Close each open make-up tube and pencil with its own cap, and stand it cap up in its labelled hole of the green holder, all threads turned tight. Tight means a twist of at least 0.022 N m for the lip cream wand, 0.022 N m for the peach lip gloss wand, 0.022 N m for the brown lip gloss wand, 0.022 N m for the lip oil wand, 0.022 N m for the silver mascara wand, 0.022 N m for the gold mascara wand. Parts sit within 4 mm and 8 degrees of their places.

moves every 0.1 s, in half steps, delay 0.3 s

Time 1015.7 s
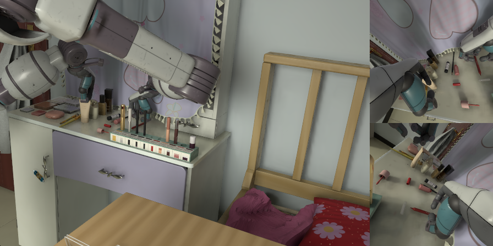C519 R462632628509599508430501571004t524539632i527574634m509554591e509555501 L409610611500600500501500400007t524462633i526422635m509446593e314609550

hold
hold
R502502499503502501500
R502506499
R501510497
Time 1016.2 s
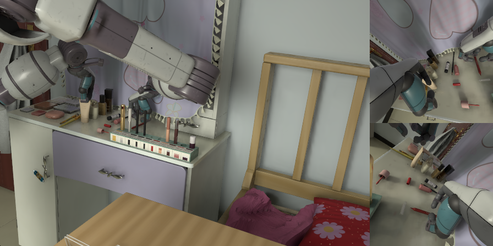C519 R462632628509599508430500571006t524539633i526577635m509555593e509555501 L409610611500600500501500400007t524462633i526422635m509446593e314609550

R500512500
R500512500
R500514500
R500512500
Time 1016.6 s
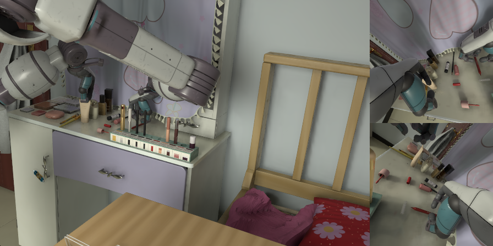C519 R462633628508599509430499572006t524539633i526577635m509555593e509556500 L409610611500600500501500400007t524462633i526422635m509446593e314609550

R497512499
R498508501e500496504
R500508500
hold
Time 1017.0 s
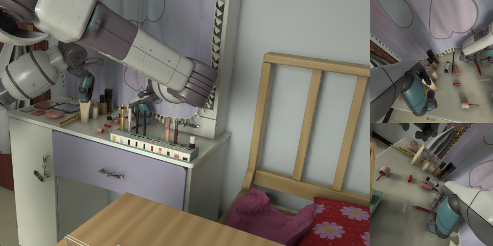C519 R462636628508599509430499572006t524539633i526577635m509555593e508557500 L409610611500600500501500400007t524462633i526422635m509446593e314609550

R500506500
hold
hold
hold
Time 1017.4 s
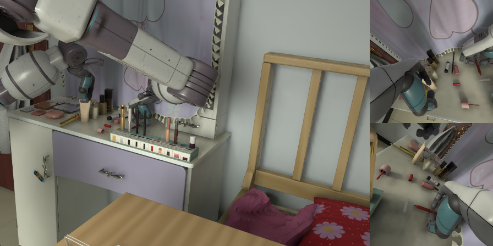C519 R462637628508599509430499572006t524539633i526577635m509555593e508557501 L409610611500600500501500400007t524462633i526422635m509446593e314609550

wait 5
Rt500501500i500499500
Rt500504500i500495500
hold
Rt500504500i501495500
Rt500503500i501495500
Rt500503500i501495500
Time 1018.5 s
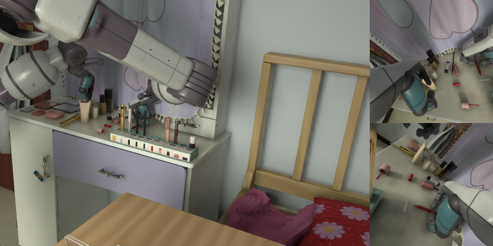C519 R462637628508599509430499572003t524541633i527575635m509555593e508557501 L409610611500600500501500400007t524462633i526422635m509446593e314609550

Rt500503500i500495500
Rt500500499i500499500
Rt500503498i500497498m500499498
R502504499t501506496i501495496m500499496
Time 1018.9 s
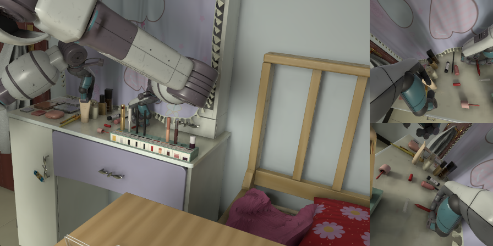C519 R462637628508599509430499572000t524545633i528570635m509555593e508557501 L409610611500600500501500400007t524462633i526422635m509446593e314609550

Rt501507497i501493496
R500502500t501508497i502492496m500500496
Rm500500496
Rm500500496
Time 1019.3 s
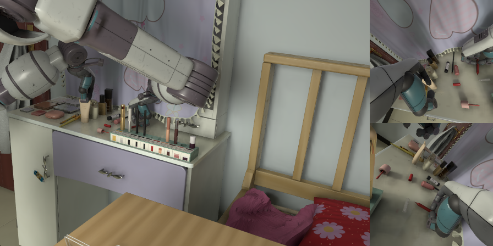C519 R462637628508599509430499572000t524545633i527569635m509554591e508557501 L409610611500600500501500400007t524462633i526422635m509446593e314609550

Ri501492496m500500496
hold
Rm500500496
hold
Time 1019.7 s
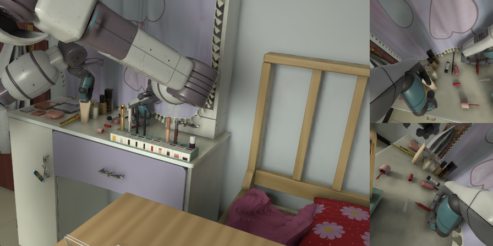C519 R462637628508599509430499572000t524545633i528569635m509554585e508557501 L409610611500600500501500400007t524462633i526422635m509446593e314609550

R500498500 L503498501
R502490499m500501498 L508494503
R504478494497504503500 L518488507
R508460488494510507500 L531486510
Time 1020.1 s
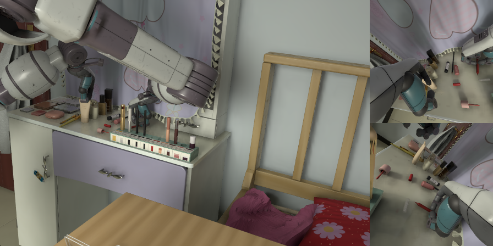C519 R462637628508599509430499572000t524545633i528569635m509554581e508557501 L409610611500600500501500400007t524462633i526422635m509446593e314609550

R512452477490518511500 L543498514
R519452468487524515500 L552520514
R521460462484528518500 L556550517
R523464459480530520500 L553580516e523508488
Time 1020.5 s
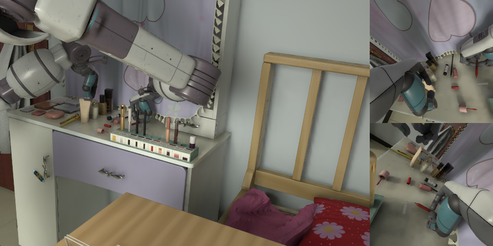C519 R463632626506600506433499575000t524545633i528569636m509555579e509555499 L414608613500600500501500400007t524462633i526422635m509446593e318609552

R523466459478532519500e527478468 L543596514e510510483
R523468459477532517500e526474471 L531594510e502510479
R523468459476530515500 L520574506
R521470458476530515500 L508546503
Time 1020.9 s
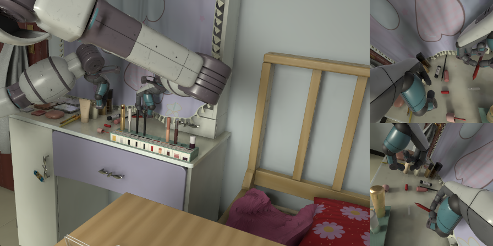C519 R467624618494600494450502586000t524545633i528569636m509555579e515552493 L424619616499600500501500400007t524462633i526422635m509446593e325609552

R523468457475530513500 L503522501
R523468457475530513500
R523468459473528512500
R521470458472528510500
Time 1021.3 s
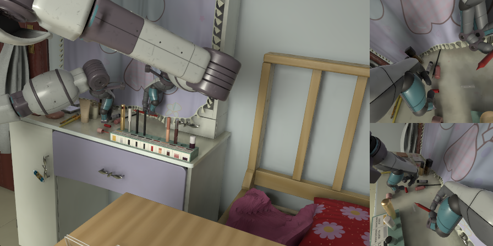C519 R470618610482597483467511594000t524545633i528569636m509555579e520547487 L428632617499600500501500400007t524462633i526422635m509446593e326611549

R522468460471528509500
R523468459469528509500
R523468459468526507500e515468489
R523470457468524507500
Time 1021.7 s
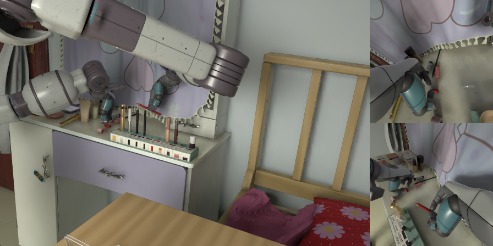C519 R475611600469590469487528595000t524545633i528569636m509555579e524543482 L428633617500600500501500400007t524462633i526422635m509446593e326611548

R521470458468524506500
R523470457466524506500
R521470458465522505500
R523470457464522503500
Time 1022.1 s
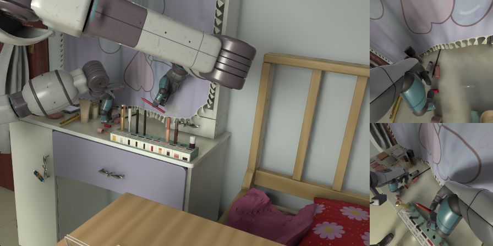C519 R478605592459582459501545589000t524545633i528569636m509555579e527538479 L428632617500600500501500400007t524462633i526422635m509446593e326611548

R522472460466520502500
R521474462466518502500
R517478469472514501500
R512484477478508501500
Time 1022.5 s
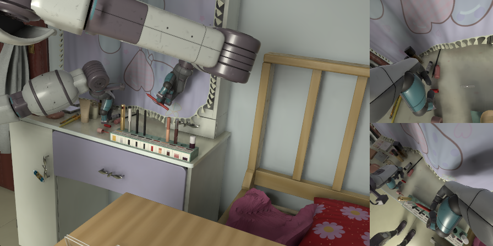C519 R483597581447568449515567573000t524545633i528569636m509555579e529533477 L428633617500600500501500400007t524462633i526422635m509446593e326611548

R507492486487504499500e501486506
hold
hold
hold
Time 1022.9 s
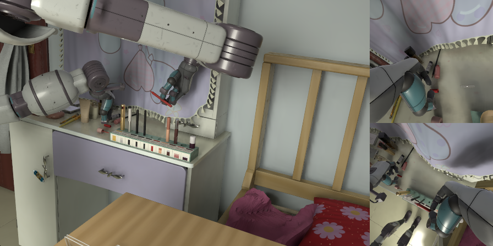C519 R486593575442558443520578559000t524545633i528569636m509555579e529530477 L428633617500600500501500400007t524462633i526422635m509446593e326611548

hold
hold
L499502498
L499506498
L499510498500502500500
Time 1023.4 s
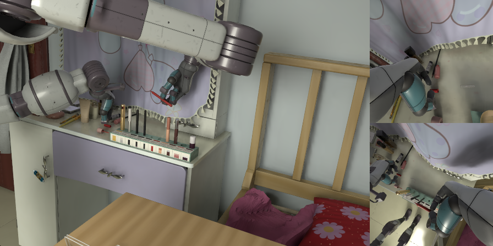C519 R486592575442557442520579558000t524545633i528569636m509555579e529529478 L428633617500600500501500400007t524462633i526422635m509446593e326611548

L500512500
L500512500
L502512499
L500512500
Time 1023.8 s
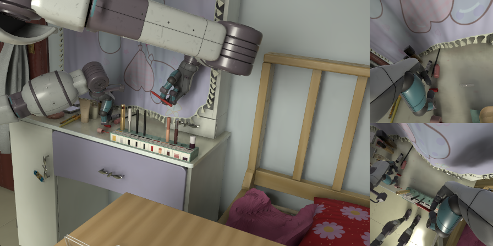C519 R486592575442557442520579558000t524545633i528569636m509555579e529529478 L428634617500600500501500400007t524462633i526422635m509446593e325611548

L500512500
L500510500
L500508500
L500506500
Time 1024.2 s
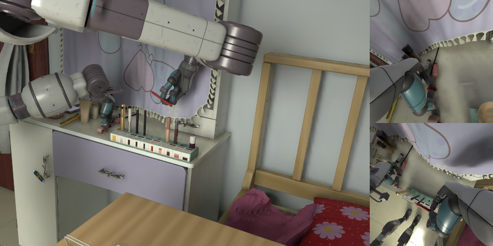C519 R486592575442557442520579558000t524545633i528569636m509555579e529529478 L428636617500600500500500400007t524462633i526422635m509446593e325611547

L500506500
hold
hold
hold
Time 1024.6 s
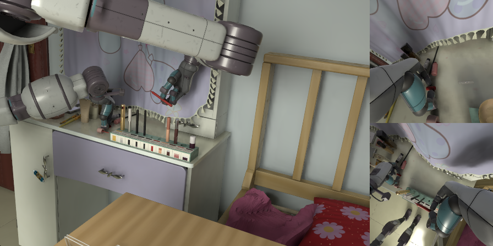C519 R486592575442557442520579558000t524545633i528569636m509555579e529529478 L428638617500600500500500400007t524462633i526422635m509446593e325611547

Li500500501
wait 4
Lt500498500i500502500
Rt501507497i501491494m500501499 Lt500495500i500505500
hold
Li501505500
Lt500498500i501505500
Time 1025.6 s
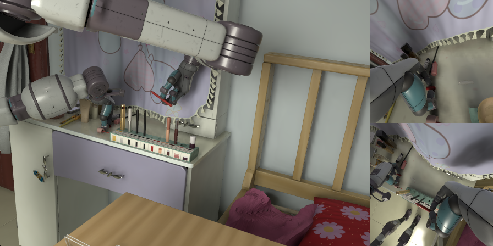C519 R486592575442557442520579558000t524545633i528569636m509555579e529529478 L428638617500600500500500400007t524461633i526422635m509446593e325611547

Lt500501500i500502500
L500502500t500499499i500502499m500500499
Lm500500496
Lt500496499i500503499
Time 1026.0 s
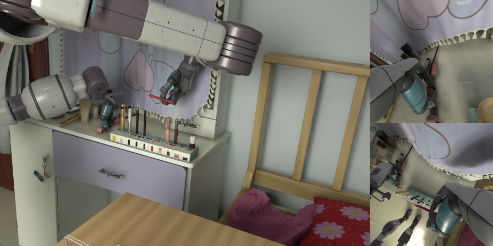C519 R486592575442557442520579558000t524545633i527568635m509556579e529529478 L428638617500600500500500400000t524457633i527428635m509446593e325611547

L500502500m500500496
Lt500496499m500500497
Lt501496498i501504498m500500496
Lt501495498i501505498m500500496
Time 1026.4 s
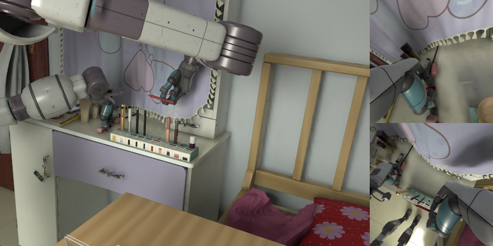C519 R486592575442557442520579558000t524545633i527568635m509556579e529529478 L428638617500600500500500400000t524457633i527429635m509445590e325611547

hold
Lt500494498i501506498m500500497
hold
Lt500493498i501507497m500499497
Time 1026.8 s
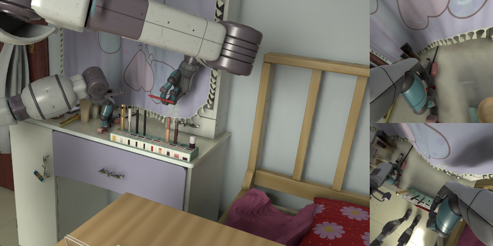C519 R486592575442557442520579558000t524545633i527568635m509556579e529529478 L428638617500600500500500400000t525456632i527429635m509445585e325611547

hold
R493502505 L500498500t500492497i501508496m500499497
R482502514503500501500 L500490500
R461506530507500501500 L502472499504504500500
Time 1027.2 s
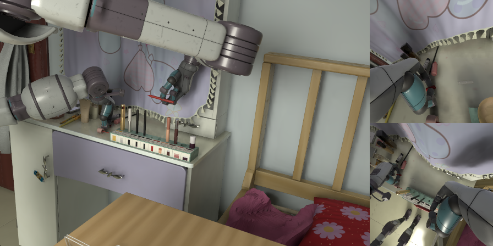C519 R486592575442557442520579558000t524545633i527568635m509556579e529529478 L428638617500600500500500400000t525455633i527429635m509445582e325611547

R440510546512502503500 L507450495511510500500
R424514556515502504500 L509438491517516499500
R419514558515502504500e478520540 L514434487523522498500
R431512551512500503500e481514537 L516436486528524499500
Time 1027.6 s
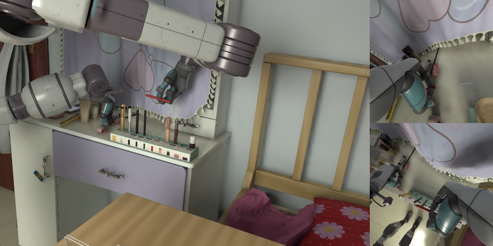C519 R481593579441559444520577560000t524545633i527568635m509556579e529530480 L428634617500600502499502400000t525455633i527429636m509444579e325611547

R451508537510502502500e487510525 L518438486530526500500
R475508518505502502500 L518442486529526500500
R492502506 L520440485529526502500e469482529
L519440483530526504500e473480532
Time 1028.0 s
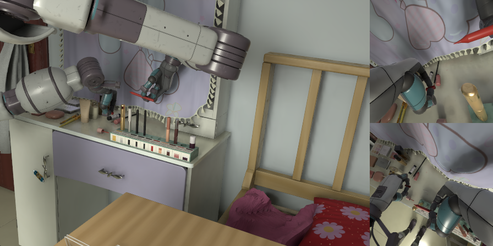C519 R467596589440561449518573566000t524545633i527568635m509556579e524534487 L431623616502599517486517402000t525455633i527429636m509444579e321609550

L518442486531526506500
L518446486531526506500
L518442486531524506500
L518442486530524509500
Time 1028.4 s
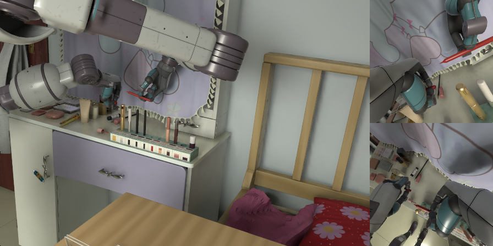C519 R464596592439562451518571568000t524545633i527568635m509556579e523535489 L435609613505592539466538414000t525455633i527429636m509444579e315606555

L518442486531522510500e488474538
L521446484532522512500
L522448481532520512500
L526462480525516511500
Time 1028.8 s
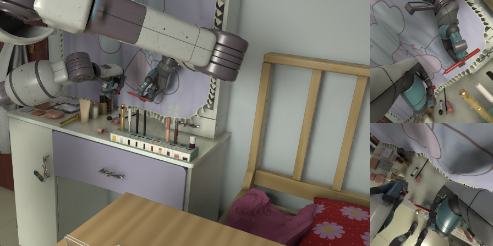C519 R464597592439562451518571568000t524545633i527568635m509556579e524535489 L439597611508582557450552431000t525455633i527429636m509444579e312603561

L526474480518512507500
L521488484511508504500
L515498489505504502500
L509502496
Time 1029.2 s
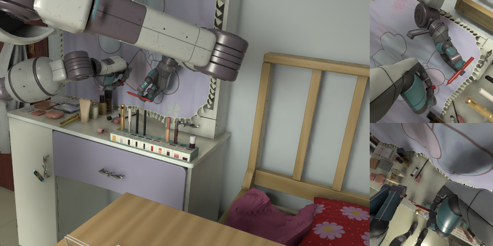C519 R464597592439562451518571568000t524545633i527568635m509556579e524535489 L444587608510570571438560449000t525455633i527429636m509444579e312599567

L504502498
hold
hold
hold
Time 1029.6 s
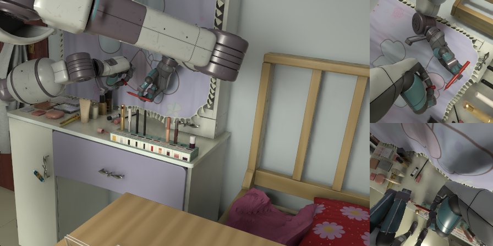C519 R464597592439562451518571568000t524545633i527568635m509556579e524535489 L446586606510568573436561453000t525455633i527429636m509444579e314599567

R500502500502502504500 L499500503501500497500
R501502502504502509500 L496498506502500495500t500494497i502509495m500500499
R503506503507506516500 L495498509504500494500
R504508505512510523500 L498498510507500490500e487498501
R504512505515512528500 L503504507507498490500e492502497
R504512505516514532500 L507506501505498491500
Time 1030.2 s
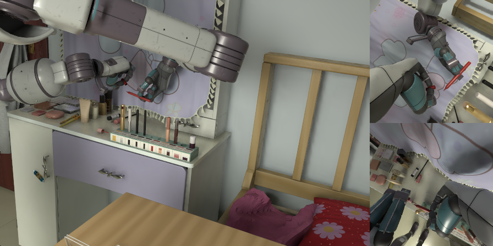C519 R464597592437561452517571568000t524545633i527568635m509556579e524536488 L446586606512567573437562453000t525455633i527429636m509444579e313599567

R504508505516514530500 L510506498
R503510503514514527500 L509508496
R502506504513510518500
R501506502508508512500
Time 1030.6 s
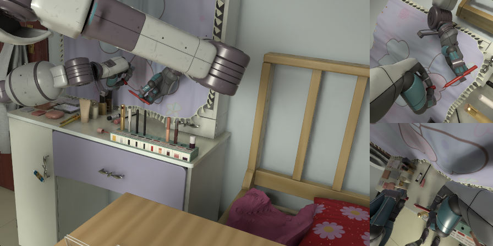C519 R464598594424552462509567574000t524545633i527568635m509556579e524543481 L447586608515564576441567455000t525455633i527429636m509444578e312599566

R501500502505504507500
R500502500
hold
hold
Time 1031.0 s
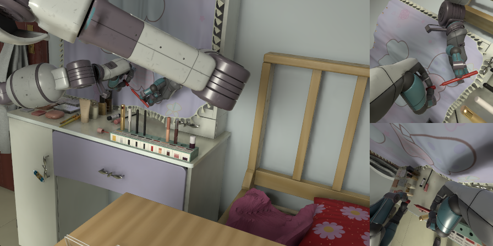C519 R464599595414544472506562579000t524545633i527568635m509556579e523549474 L448587607515563576442568455000t525455633i527429636m509444578e312600566

hold
L501502497501498497500
L505504496501496497500
L508506492501494497500
L508504494501496497500
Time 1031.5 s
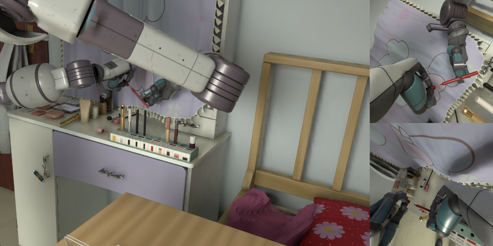C519 R464599595414543473506561579000t524545633i527568635m509556579e523550474 L448587607515563576442568455000t525455633i527429636m509444578e312600566

L508506494
hold
hold
hold
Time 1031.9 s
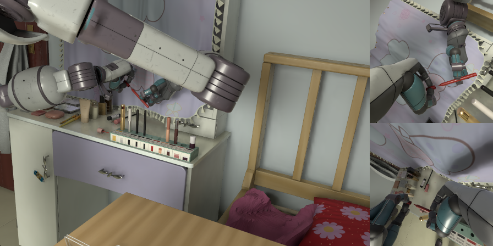C519 R464599595414543473506561579000t524545633i527568635m509556579e523550474 L449588606514563577445569454000t525455633i527429636m509444578e315602563

L500500500500498500500
L504502498501496497500
L505504498
L507506495
